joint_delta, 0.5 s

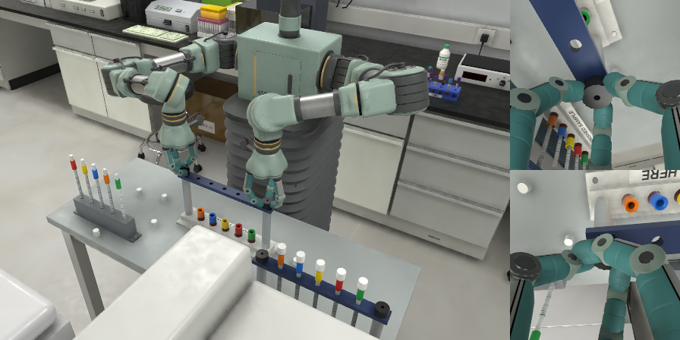R joints 89 25 -77 104 -135 129 158, 475 -91 179, 0 -1 -100, 59 81 0, 15, tips 0 -8 141, 7 -16 135, 9 20 138. L joints 114 37 -113 110 -101 92 -134, 468 172 181, -1 1 -100, -99 -11 1, 19, tips 0 17 145, 8 -13 144, -20 -3 145. Torso joints 336. Base. Camera 1181 558 831, -71 -42 -57, -51 86 1

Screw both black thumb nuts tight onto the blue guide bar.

R496491513513497511544525t500529476i466500469m519464465 L503506501504498497495525t497462470i470541452m555509448 B500500500
